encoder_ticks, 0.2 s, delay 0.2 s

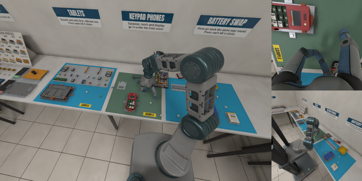R joints 35 -74 22 108 0 50 82, 490 140 56, 0 0 -100, 73 -68 0, 0, tips 0 -7 157, 99 0 155, 0 7 157, -99 0 155. Torso joints 581. Base. Camera 13 170 694, 59 6 -81, 11 -99 0
2446,1209,2298,3272,2049,2620,2976,0,0,-7,157,99,0,155,0,7,157,-99,0,155,581,0,0,2048

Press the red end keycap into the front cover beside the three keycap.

2436,1191,2264,3270,2047,2655,2805,0,0,11,145,98,0,156,0,-22,137,-98,0,156,581,0,0,2048
